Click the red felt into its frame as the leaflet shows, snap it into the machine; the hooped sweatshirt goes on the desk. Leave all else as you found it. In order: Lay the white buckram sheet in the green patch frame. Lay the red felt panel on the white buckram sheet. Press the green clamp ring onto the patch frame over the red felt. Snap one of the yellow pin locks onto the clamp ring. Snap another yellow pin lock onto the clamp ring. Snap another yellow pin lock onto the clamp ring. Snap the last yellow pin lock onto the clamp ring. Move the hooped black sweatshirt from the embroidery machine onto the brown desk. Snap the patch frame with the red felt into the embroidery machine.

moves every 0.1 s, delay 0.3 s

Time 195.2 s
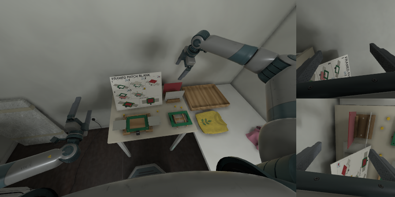C551 R559617409488596525502526403128e623556328 L402626342486500599500400500128e342597236 E492551

R521515486489497494500e492509505
R518512488491497495500e493509504
R515510490493497496500e494509503
R512507492494498497500
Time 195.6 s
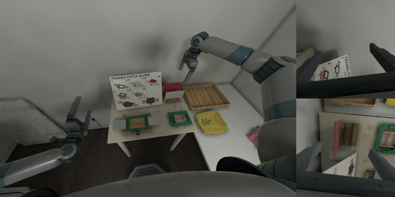C551 R567623404496599510507510401128e621559329 L402625342486500599500400500128e342597236 E492551

R508504494
R504502495498499499500
R502500497
hold
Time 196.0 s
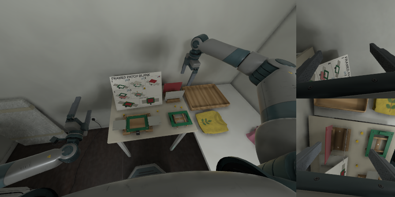C551 R572627401500600501511501401128e620561329 L402626342486500599500400500128e342597236 E492551

R501499499
hold
hold
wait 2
R500498498
